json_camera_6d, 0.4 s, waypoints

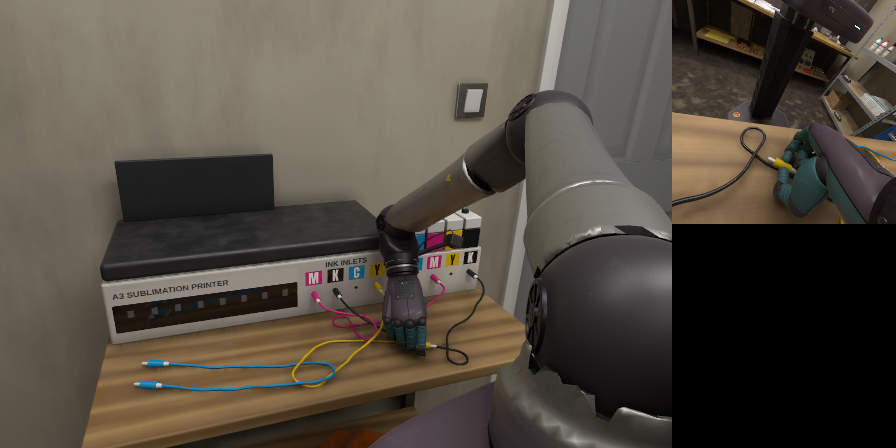R 154 229 819, 19 93 32, -14 34 -93, 0, tips 18 35 105, 19 55 108, 7 44 68, -10 40 60, -21 40 55. Base. Camera 1296, 2 -94 -35
{"arm": {"position": [0.154, 0.229, 0.819], "rotation": [0.971, -0.132, -0.199, -0.143, 0.345, -0.928], "gripper": 0.000, "thumb": [0.018, 0.035, 0.105], "index": [0.019, 0.055, 0.108], "middle": [0.007, 0.044, 0.068], "ring": [-0.010, 0.040, 0.060], "little": [-0.021, 0.040, 0.055]}, "base": [0.000, 0.000, 0.000]}

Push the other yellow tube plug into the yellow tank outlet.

{"arm": {"position": [0.155, 0.214, 0.813], "rotation": [0.971, -0.132, -0.198, -0.143, 0.342, -0.929], "gripper": 0.000, "thumb": [0.020, 0.052, 0.096], "index": [0.022, 0.039, 0.097], "middle": [0.007, 0.044, 0.063], "ring": [-0.010, 0.041, 0.057], "little": [-0.021, 0.041, 0.051]}, "base": [0.000, 0.000, 0.000]}
